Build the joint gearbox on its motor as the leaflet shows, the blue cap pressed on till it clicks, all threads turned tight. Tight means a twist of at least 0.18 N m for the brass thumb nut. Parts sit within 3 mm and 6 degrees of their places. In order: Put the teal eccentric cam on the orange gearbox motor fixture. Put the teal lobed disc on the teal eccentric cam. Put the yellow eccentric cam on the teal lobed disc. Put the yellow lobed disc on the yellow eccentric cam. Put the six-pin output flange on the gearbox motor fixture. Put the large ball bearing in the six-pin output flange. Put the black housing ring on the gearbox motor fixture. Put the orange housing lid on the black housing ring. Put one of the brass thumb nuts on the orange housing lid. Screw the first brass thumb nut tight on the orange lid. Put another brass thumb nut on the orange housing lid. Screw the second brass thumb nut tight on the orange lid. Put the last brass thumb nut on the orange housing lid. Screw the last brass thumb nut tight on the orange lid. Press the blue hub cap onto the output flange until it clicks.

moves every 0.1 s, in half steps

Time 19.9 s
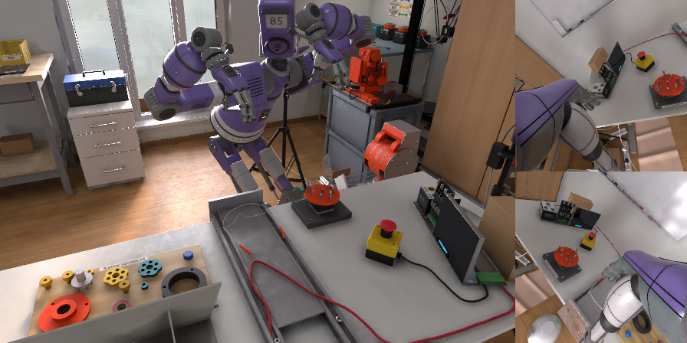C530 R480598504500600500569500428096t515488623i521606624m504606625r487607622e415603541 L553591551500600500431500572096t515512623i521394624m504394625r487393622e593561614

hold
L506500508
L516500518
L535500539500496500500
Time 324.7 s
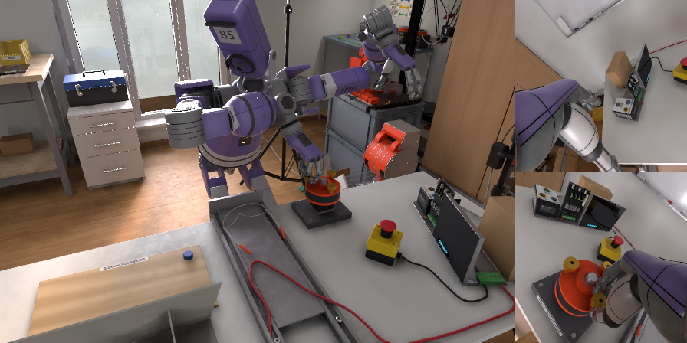C530 R532641484500600502562501422019t515530624i524563625m506564625r490540560e450591460 L602591527500600500431500573096t515512623i521394624m504394625r487393622e607595593

R500500500498626501500e623442539
R498500501498624501500t501509497m500495498r500501498e614422556
R498498501497600502500t500504499i499498499m500498499r500500499e582430550
R497498500498564501500t500499500i500501500m500501500r500500501
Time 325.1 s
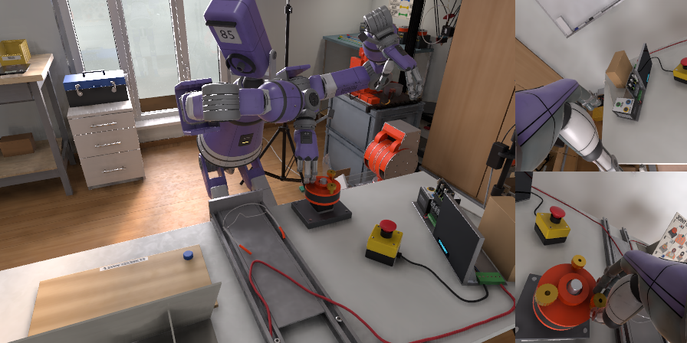C530 R532641483500600500490500401020t515529624i524563625m506564625r490541558e471578469 L603591527500600500431500572096t515512623i521394624m504394625r487393622e607595593

R499498498500492500500t500499500i500501500m500501500
R499500498500424500500t500498500i500502500m500502500e439500477
R498500501500384500500t500498500i500502500m500503500
R498500501500372500500t500498500i500503500m500503500e381520463
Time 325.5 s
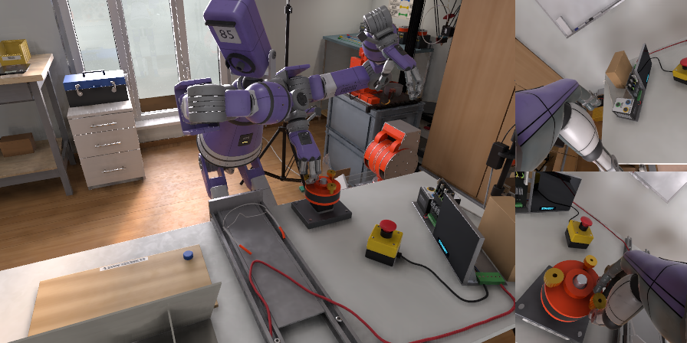C530 R532641483499600500540501408025t515526624i524566625m506567625r490541559e463578466 L602591527500600500431500573096t515512623i521394624m504394625r487393622e607594593

R500500500502372499500
R500500500502374499500i500502500r500500501e380538476
R500498500500384497500i500502500r500499504e407524491
R500498500500398497500
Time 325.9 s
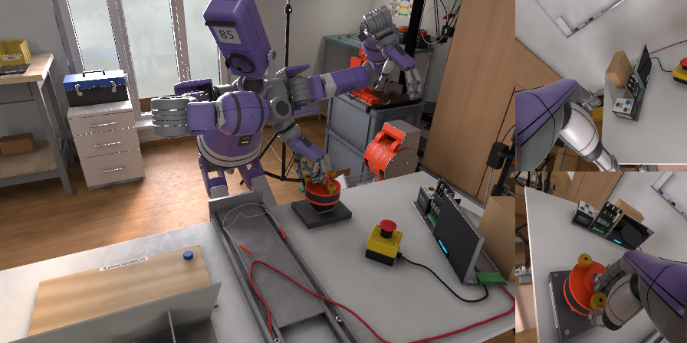C530 R532642484498600500595502469028t515525624i524568625m506568625r490540562e441584461 L602591527500600500431500573096t515512623i521394624m504394625r487393622e607595593

R500498500502406496500r500500503
R502498499502410496500m500501500r500500502
R502498499500410497500r500500502e500562487
R502498499500408497500r500500502e526594485
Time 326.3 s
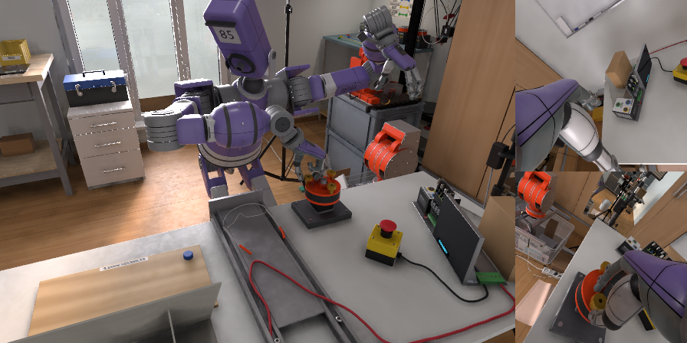C530 R532641484499600500594501533029t515525624i524569625m506569625r490540565e437592460 L602591527500600500431500573096t515512623i521394624m504394625r487393622e607595593

R502500499502398499500
R500502497502392499500t500502500i500497500m501498500r500500501
R503500500502412499500t500507500i500495500m501492500
R501500502500444500500t500509500m500496500
